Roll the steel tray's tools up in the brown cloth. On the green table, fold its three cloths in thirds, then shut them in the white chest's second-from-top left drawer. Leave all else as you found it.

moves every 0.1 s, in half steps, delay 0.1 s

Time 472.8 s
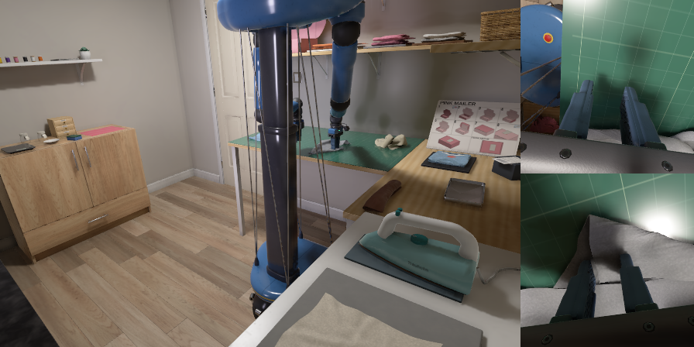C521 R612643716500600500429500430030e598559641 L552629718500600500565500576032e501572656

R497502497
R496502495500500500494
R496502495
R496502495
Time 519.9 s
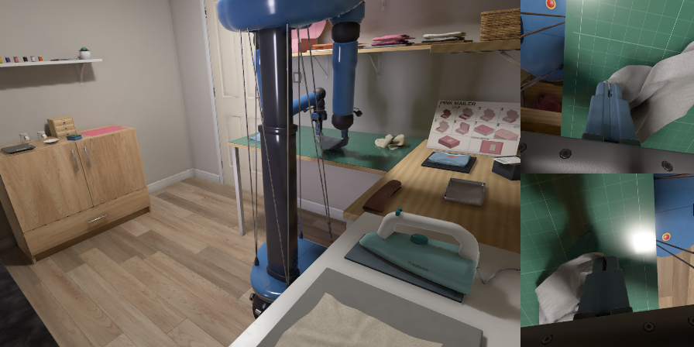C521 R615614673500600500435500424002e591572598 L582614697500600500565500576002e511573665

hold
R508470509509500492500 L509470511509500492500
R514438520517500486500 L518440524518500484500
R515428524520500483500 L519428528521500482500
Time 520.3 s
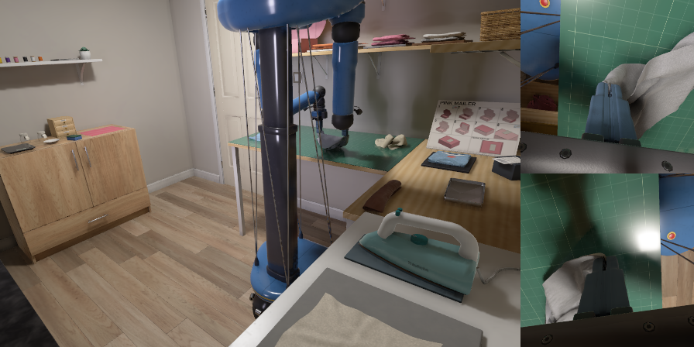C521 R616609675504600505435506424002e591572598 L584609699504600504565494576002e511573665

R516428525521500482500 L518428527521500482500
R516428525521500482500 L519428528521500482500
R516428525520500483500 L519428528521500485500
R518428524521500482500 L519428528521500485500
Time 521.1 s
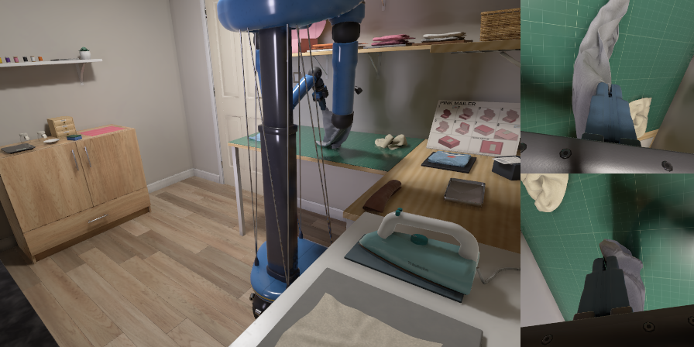C521 R623577686530589535442546433002e592572602 L593577711530589535558454567002e515572667

R525430536522500479500 L527432538523500481500
R528432539523500481500 L528434539523500481500
R529434541523500481500 L528434539523500481500
R529434541523500481500 L529432541524500479500
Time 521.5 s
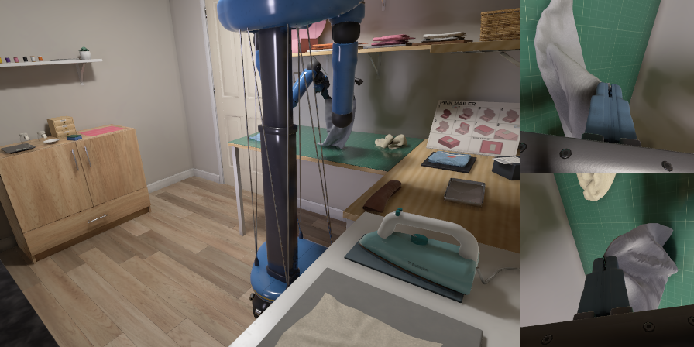C521 R630560695544574551452567444002e593571608 L599560721543574551548433557002e520572669

R529432541524500479500 L529432541524500479500
R530432538524500479500 L528432539523500481500
R528432539523500481500 L528432536523500481500
R528432539523500481500 L530430538524500479500
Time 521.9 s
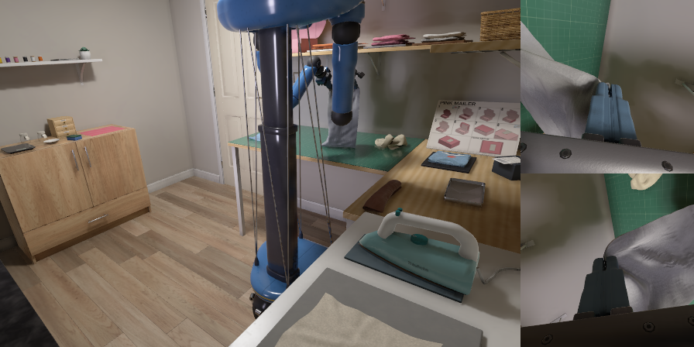C521 R636545704554557562463582457002e594570614 L606545730553557562537418543002e525571671

R528432539524500479500 L528432539524500479500
R527432538524500479500 L527432538523500481500
R524436535521500482500 L524436535521500482500
R515460521514500488500 L515460521514500488500
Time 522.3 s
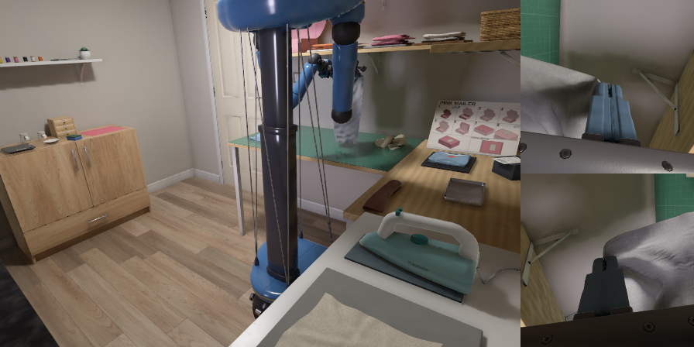C521 R642532711560539570475592470002e595569618 L611532737560539570526408530002e528570673

hold
L500498500502500499500
hold
hold
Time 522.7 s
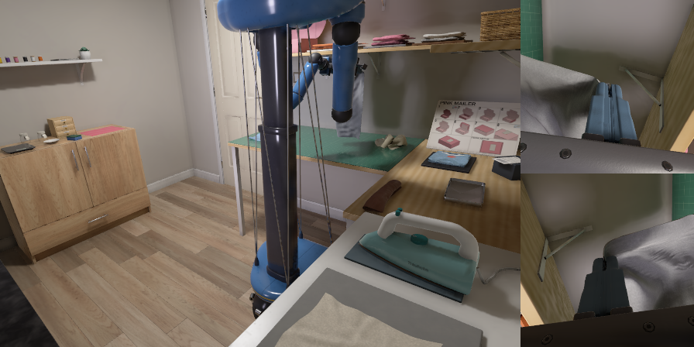C521 R643529713561534571478594474002e596569620 L613529739561534571522406526002e530569674

L499500498
R500500500
hold
hold
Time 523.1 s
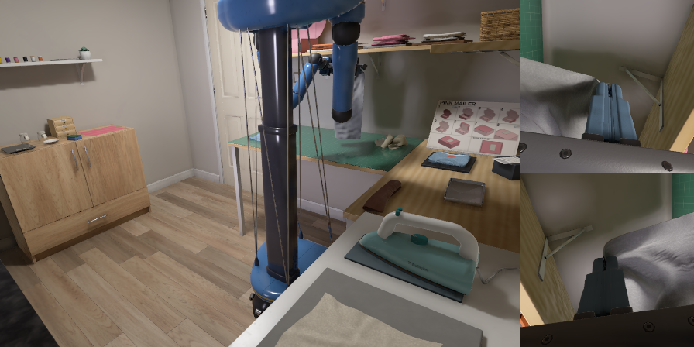C521 R643529713561534571478594474002e596569619 L612529739561534571522406526002e530569674

hold
hold
hold
hold
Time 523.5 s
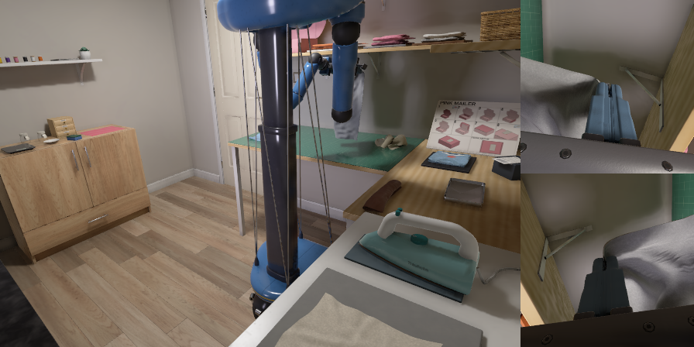C521 R643529713561534571478594474002e596569619 L612529739561534571522406526002e530569674

hold
hold
hold
hold
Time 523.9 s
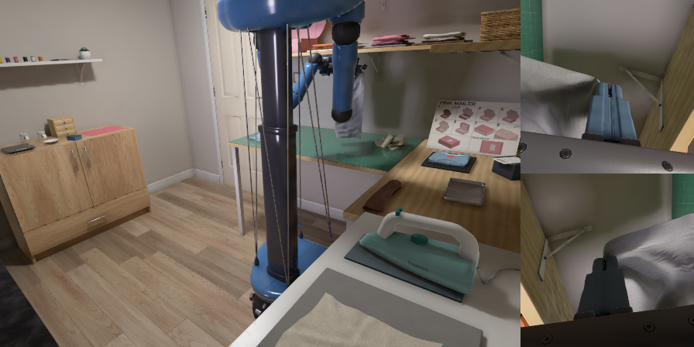C521 R643529713561534571478594474002e596569619 L612529739561534571522406526002e530569674

hold
hold
hold
hold
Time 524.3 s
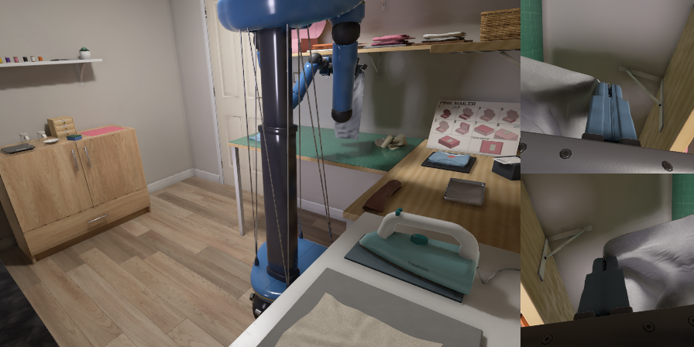C521 R643529713561534571478594474002e596569619 L612529739561534571522406526002e530569674

hold
hold
hold
hold
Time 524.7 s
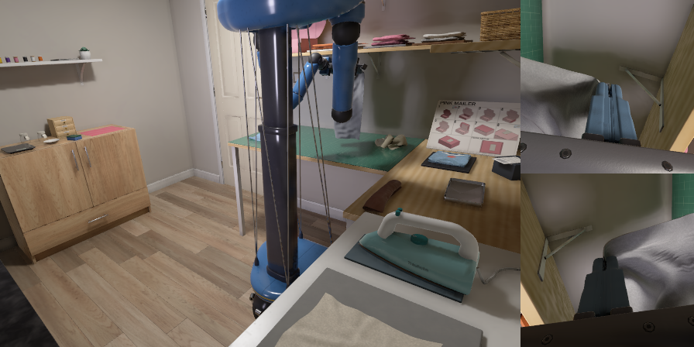C521 R643529713561534571478594474002e596569619 L612529739561534571522406526002e530569674

hold
hold
hold
B500505500
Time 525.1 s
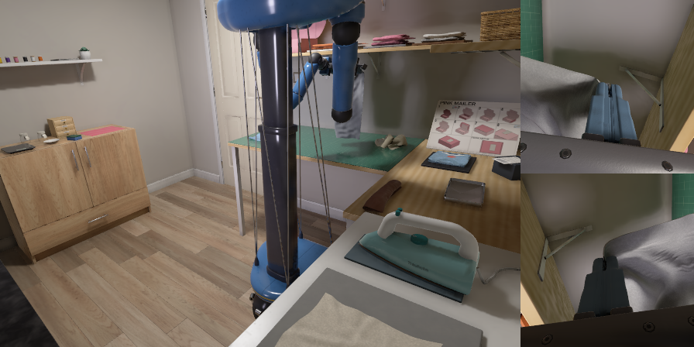C521 R643529713561534571478594474002e596569619 L612529739561534571522406526002e530569674

B500514500
B500525500
B500535500
B500543500
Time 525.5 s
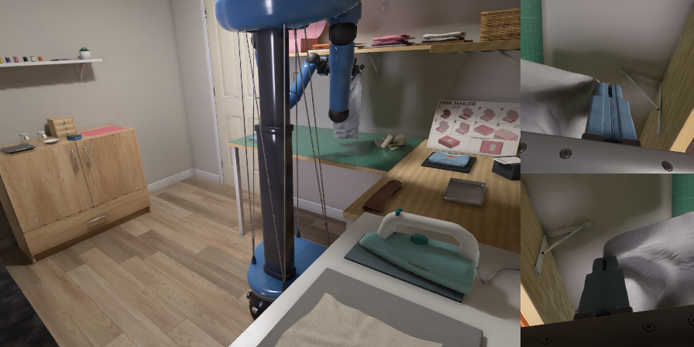C521 R639529717561534572477594474002e591569623 L608529742561534572523406526002e525569678

R491498508 B500548500
B500552499
B500554499
B500554499
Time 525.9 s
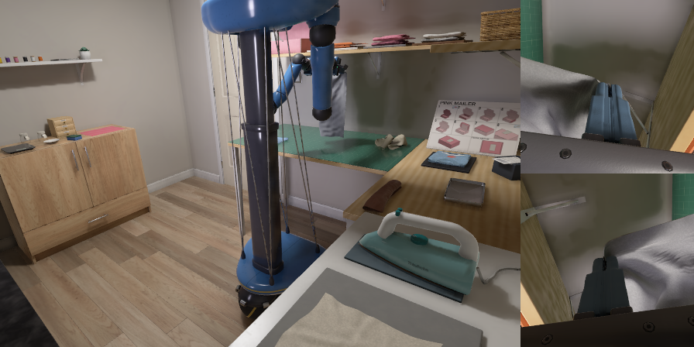C521 R618529734561534571478594474002e571569640 L588529760561534571522406526002e505569695

B500552500
B500549500
B500544500
B501537500
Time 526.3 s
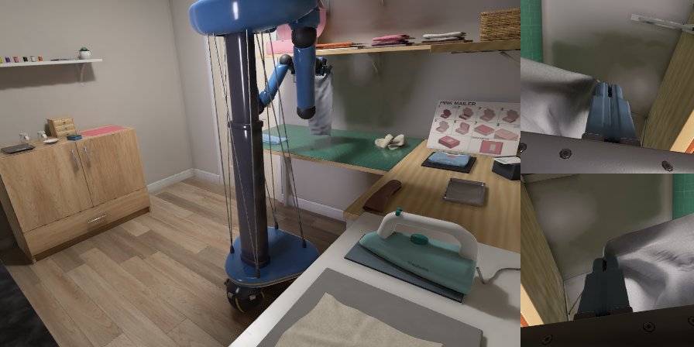C521 R603529747561534571478594474002e558569651 L572529773561534571522406526002e492569706

B501529500
B500519500
B499508500
hold
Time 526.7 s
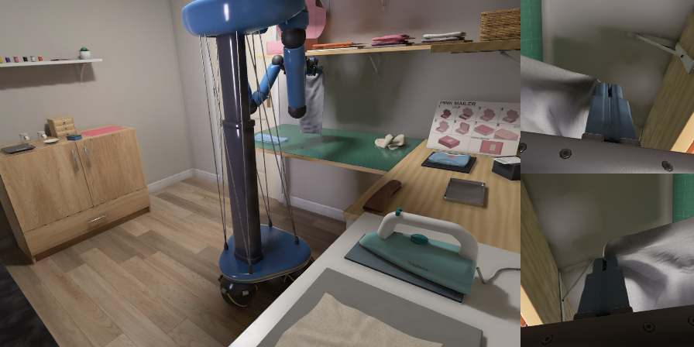C521 R594529755562534571478594474002e547569661 L563529781561534571522406526002e481569716

hold
hold
hold
hold
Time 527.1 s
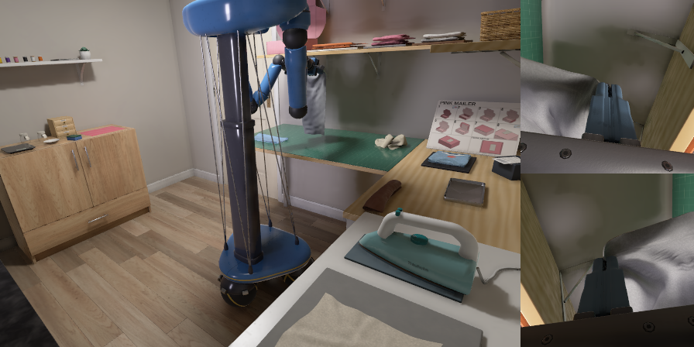C521 R596529753561534571478594474002e547569660 L565529779561534571523406526002e482569715

hold
hold
hold
hold
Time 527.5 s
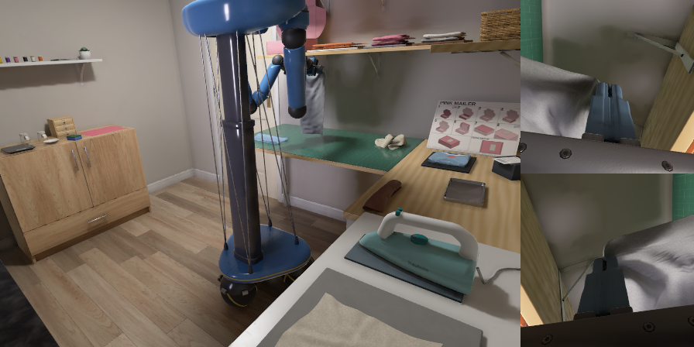C521 R595529754561534571478594474002e547569660 L564529780561534571522406526002e481569715

hold
hold
hold
hold
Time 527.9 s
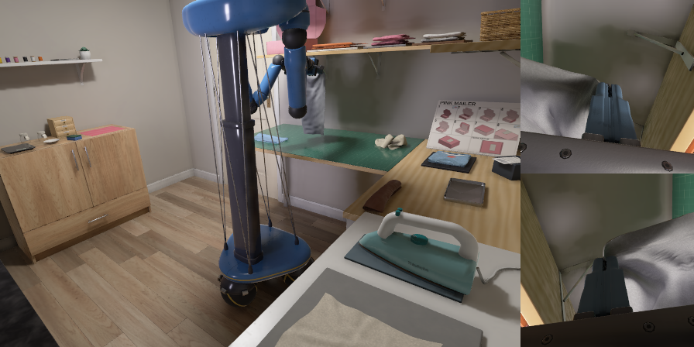C521 R595529754561534571478594474002e547569660 L564529780561534571522406526002e481569715

hold
hold
hold
hold
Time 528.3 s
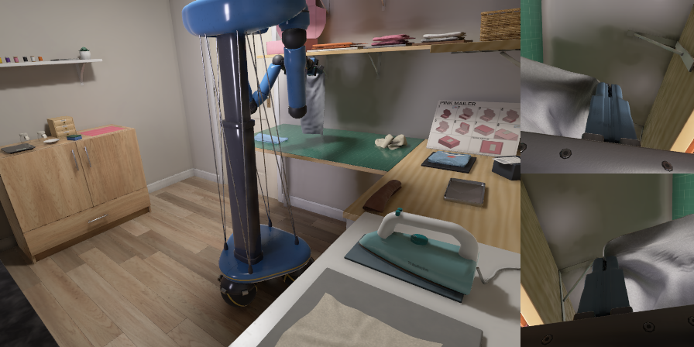C521 R595529754561534571478594474002e547569660 L564529780561534571522406526002e481569715

hold
hold
hold
hold
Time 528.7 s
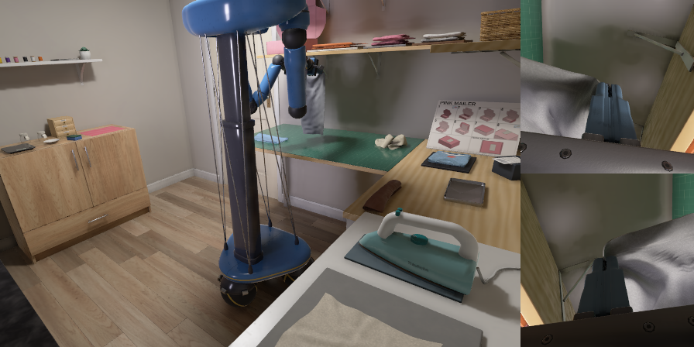C521 R595529754561534571478594474002e547569660 L564529780561534571522406526002e481569715

hold
hold
hold
hold
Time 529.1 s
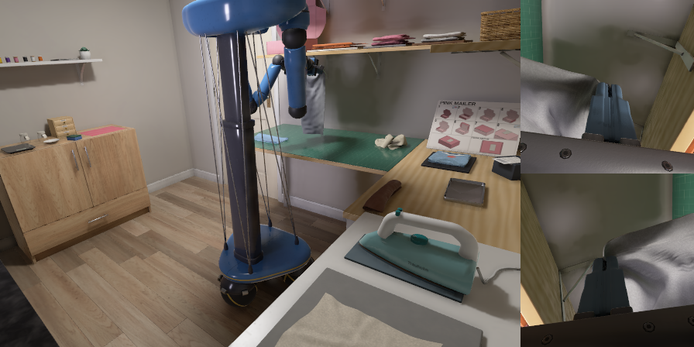C521 R595529754561534571478594474002e547569660 L564529780561534571522406526002e481569715

hold
hold
hold
hold
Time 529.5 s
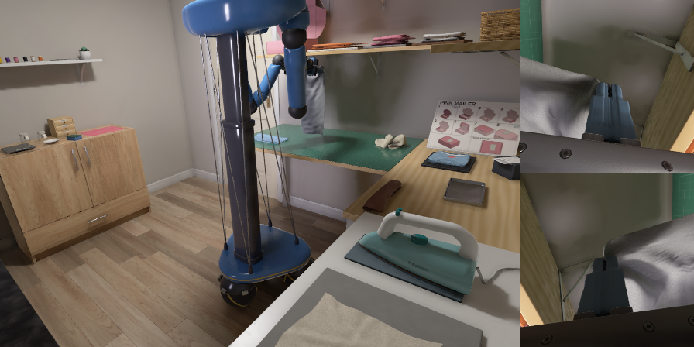C521 R595529754561534571478594474002e547569660 L564529780561534571522406526002e481569715

hold
hold
hold
R503500497 L498500504
R506498498502500499500 L498500507502500499500
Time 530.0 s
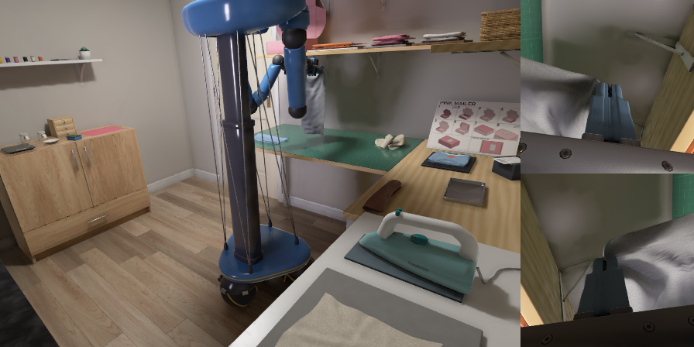C521 R595529754561534571478594474002e547569660 L564529780561534571522406526002e481569715

R509498498 L497498508
R509500498 L495498507
R509500498502500499500 L495498507502500499500
R506498498 L498500507
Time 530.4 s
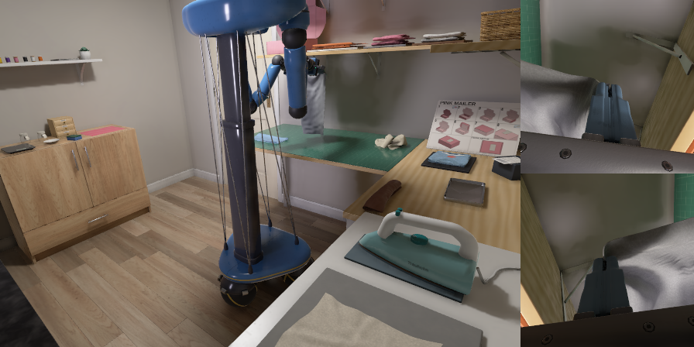C521 R597529753561533572478594475002e548569659 L564529782561533571522406525002e481569716

R503498497 L498500504
hold
hold
hold
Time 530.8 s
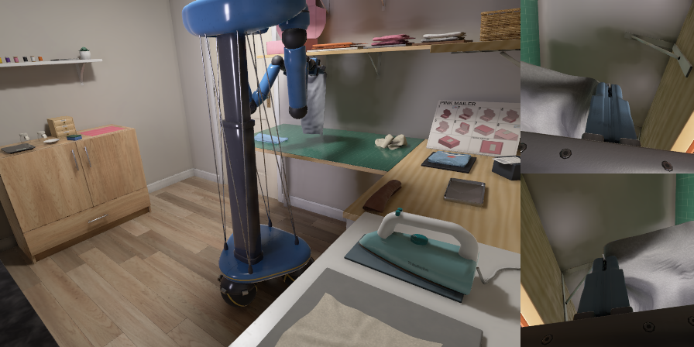C521 R597529753562533572479595475002e548569659 L563529782562533572522406525002e480570716

hold
hold
hold
hold
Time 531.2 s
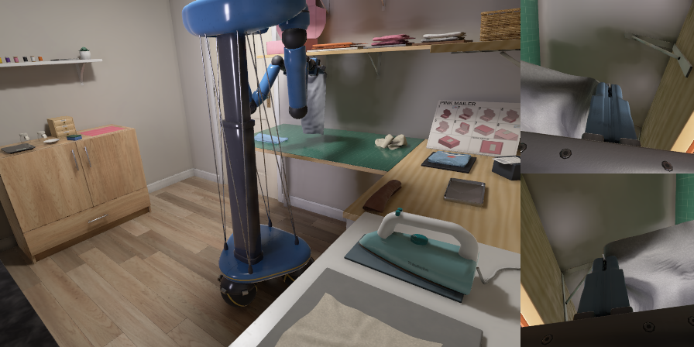C521 R597529753562533572479595475002e548569659 L563529782562533572522406525002e480570716

hold
hold
hold
hold
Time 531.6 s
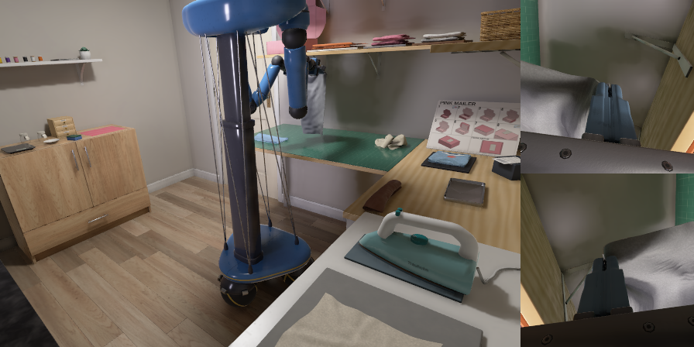C521 R597529753562533572479595475002e548569659 L563529782562533572522406525002e480570716

hold
hold
hold
hold
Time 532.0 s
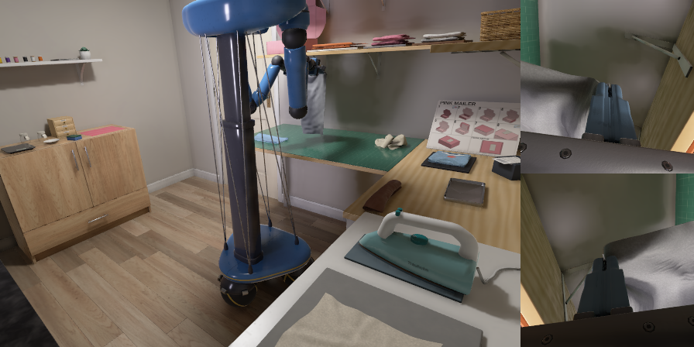C521 R597529753562533572479595475002e548569659 L563529782562533572522406525002e480570716

R504500499 L497500503502498499500
R507500499502500499500 L495500507
R509502498 L497500508502500499500
R507502496502500499500 L498500507
R506500498 L497502505
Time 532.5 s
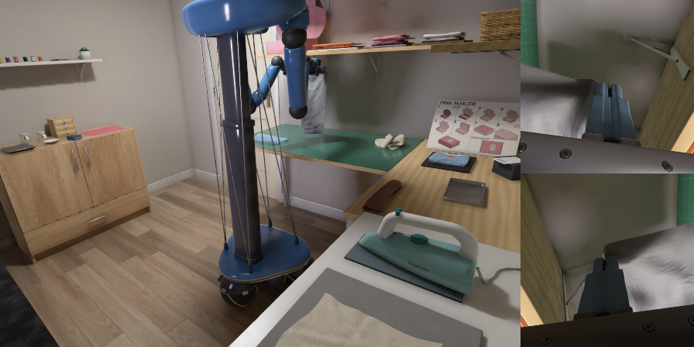C521 R599529753562532572479595476002e548569658 L563529784562532572521405524002e479570716

R506500498 L495500507502500499500
L497500505
hold
R502500499
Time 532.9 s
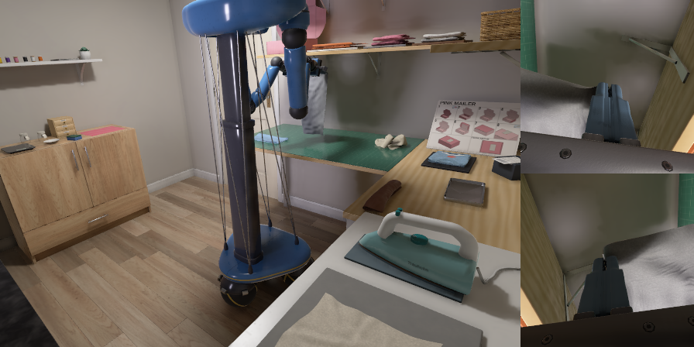C521 R600529753562531572480595476002e548569658 L562529785562531572520405524002e479570716

hold
hold
hold
hold
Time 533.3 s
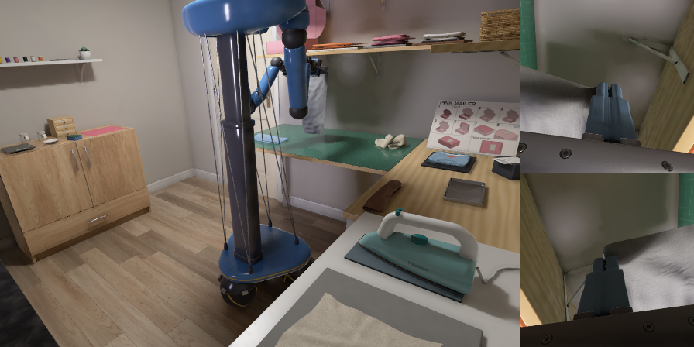C521 R600529753562531572480595476002e548569658 L562529785562531572520405524002e479570716

hold
hold
hold
hold
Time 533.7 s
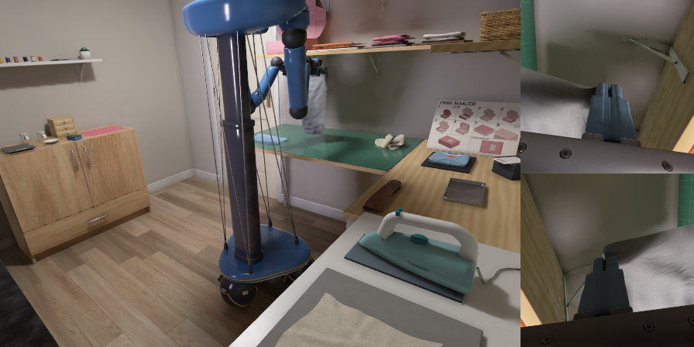C521 R600529753562531572480595476002e548569658 L562529785562531572520405524002e479570716

hold
hold
hold
hold
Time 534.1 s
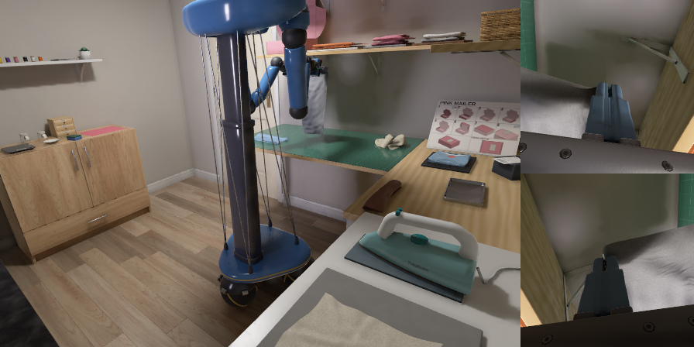C521 R600529753562531572480595476002e548569658 L562529785562531572520405524002e479570716

hold
hold
hold
hold
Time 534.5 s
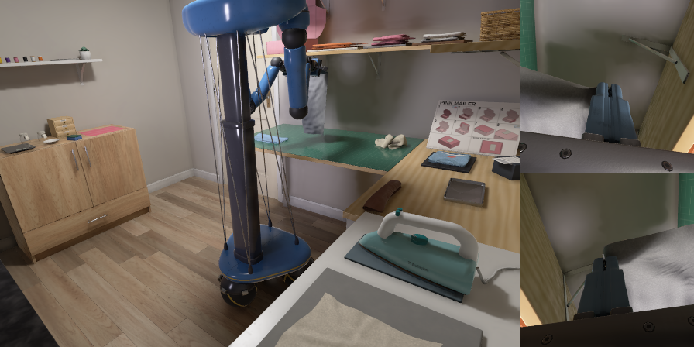C521 R600529753562531572480595476002e548569658 L562529785562531572520405524002e479570716

hold
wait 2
R505508525505500496500 L507508523503500497500
R512518551506500495500 L513516546506500495500
R514522559506500495500 L515522558508500494500
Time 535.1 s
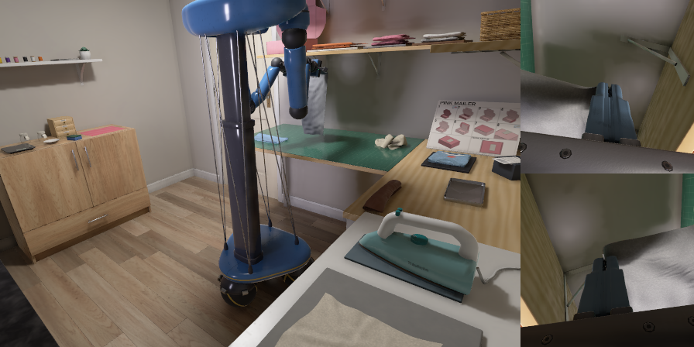C521 R601531758562528573481596479002e549569659 L564531789563528573518404521002e478570717

R512520561508500494500 L517522559508500494500
R512518561508500494500 L517520559507498496500
R512516561508500494500 L515516558507500496500
R515512564506500495500 L517514559506500495500
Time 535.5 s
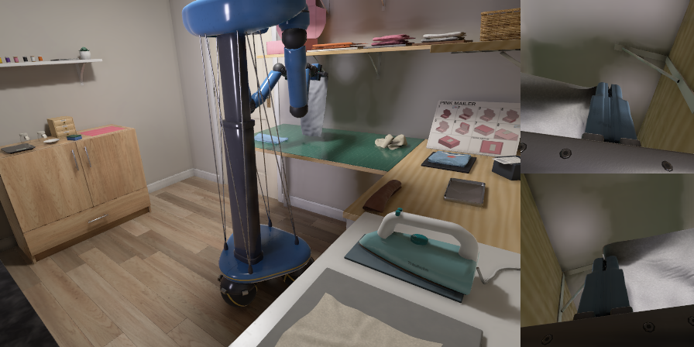C521 R604536771564522574486598484002e549568664 L568535803563522574515402516002e479569720

R517510567 L519512563
R520508570502500499500 L522508568502500499500
R523508570502500499500 L523508570502500499500
R523508570502500499500 L522508568502500499500
